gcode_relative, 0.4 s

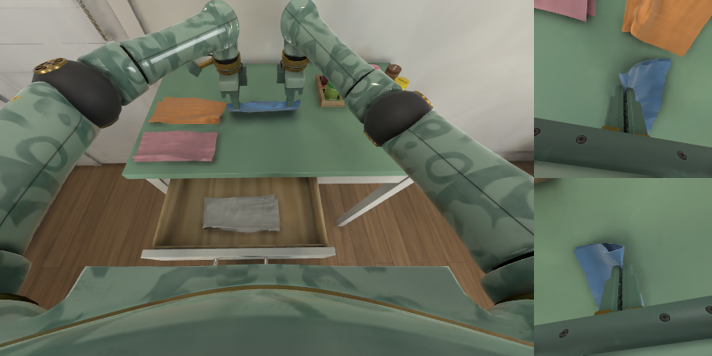R 648 -73 892, 6 -1 -100, -100 0 -6, 2. L 638 99 892, 8 0 -100, 100 2 8, 2. Base. Head 0 62. Camera 160 0 1284, 47 0 -88, 0 -100 0

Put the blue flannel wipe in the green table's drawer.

T1 G91 G1 X-8.8 Y1.3 Z36.0 A0.0 B-2.5 C0.0 S0.0
T2 G91 G1 X-9.8 Y1.7 Z36.3 A0.0 B-2.4 C0.0 S1.5
